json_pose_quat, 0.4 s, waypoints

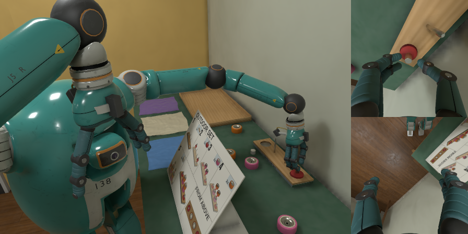R 347 -133 412, 0 1 -100, 0 100 1, 126, tips 0 -75 146, 12 74 147, -12 74 147. L 561 500 70, 18 -5 -98, 26 96 0, 32, tips 0 25 145, 12 -24 146, -12 -24 146. Base. Camera 663 -354 667, -55 72 -43, 82 57 -9
{"right": {"position": [0.347, -0.133, 0.412], "rotation": [0.002, 0.001, 1.000, 0.003], "gripper": 0.126, "thumb": [0.000, -0.075, 0.146], "index": [0.012, 0.074, 0.147], "middle": [-0.012, 0.074, 0.147]}, "left": {"position": [0.561, 0.500, 0.070], "rotation": [0.095, 0.132, 0.987, -0.013], "gripper": 0.032, "thumb": [0.000, 0.025, 0.145], "index": [0.012, -0.024, 0.146], "middle": [-0.012, -0.024, 0.146]}, "base": [0.000, 0.000, 0.000]}

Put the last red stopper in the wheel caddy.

{"right": {"rotation": [0.009, 0.001, 1.000, 0.003]}, "left": {"position": [0.549, 0.494, 0.110], "rotation": [0.095, 0.200, 0.975, -0.019], "gripper": 0.035, "thumb": [0.000, 0.027, 0.145], "middle": [-0.012, -0.025, 0.146]}}
